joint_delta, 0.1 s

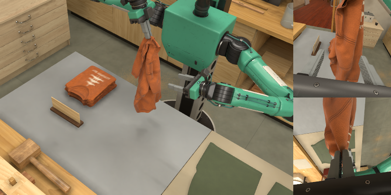R joints 123 26 -77 86 -51 94 -18, 503 -18 543, 0 42 -91, -100 -2 0, 3. L joints 83 63 -65 111 147 -53 -53, 523 153 402, 1 -97 -26, -100 -1 -2, 70. Torso joints 592. Base. Camera 1434 567 1304, -60 -36 -72, -58 81 8

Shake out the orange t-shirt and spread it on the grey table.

R500501500500500500500497 L498488498505491522510493 B500500500
